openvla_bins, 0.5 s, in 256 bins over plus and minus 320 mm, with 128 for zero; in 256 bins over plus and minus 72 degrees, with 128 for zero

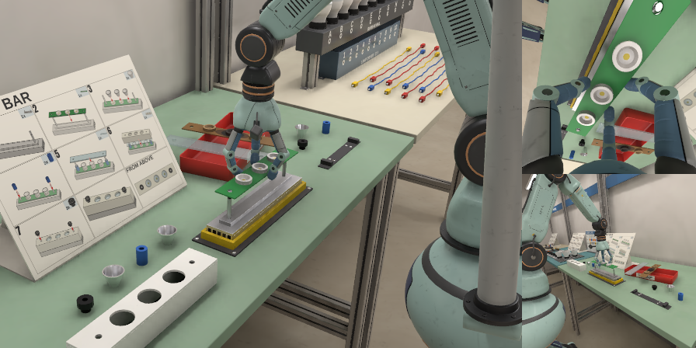R -12 -13 1245, -5 88 47, -86 -27 43, 55, tips 0 -38 146, 29 17 146, -29 17 146. Base. Camera 647, 5 -89 -45

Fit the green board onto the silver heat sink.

128 131 130 128 128 128 70 128 128 128 128 128 128 128 128 128 128 128 128
